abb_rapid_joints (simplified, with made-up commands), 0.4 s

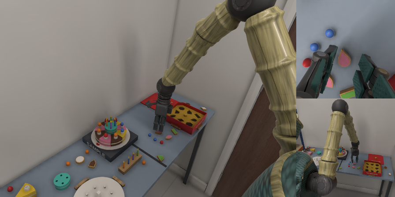R joints 146 0 -9 117 11 -29 138, 649 -297 55, 0 0 -100, 42 -91 0, 39. Torso joints 509. Base. Camera 225 387 714, 51 -67 -53, -75 -65 10
MoveAbsJ [145.9,-0.4,-9.2,117.3,11.0,-29.5,137.9], v10, fine, tool0;
g_MoveTo 38.9;
Set_torso [509.3];
Set_base [0.0,0.0,0.0];

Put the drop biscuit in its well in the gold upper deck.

MoveAbsJ [144.1,-0.4,-9.3,117.1,12.2,-28.0,138.8], v50, fine, tool0;
Set_base [0.1,0.0,0.0];
